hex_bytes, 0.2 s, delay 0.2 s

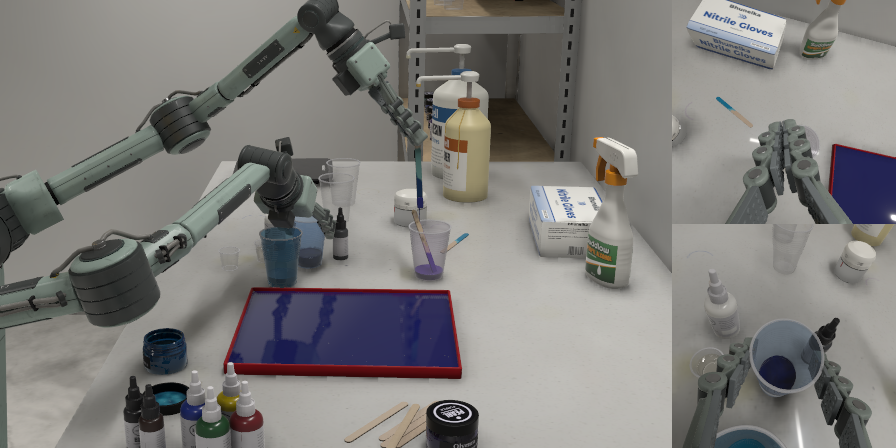R -50 507 1465, 22 64 74, 96 0 -29, 57. L 123 348 1461, 62 78 -3, 30 -27 -91, 1. Camera 573, 0 32 95, 100 1 0

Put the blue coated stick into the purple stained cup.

80080080080080080086980982282480A80E80AFFF
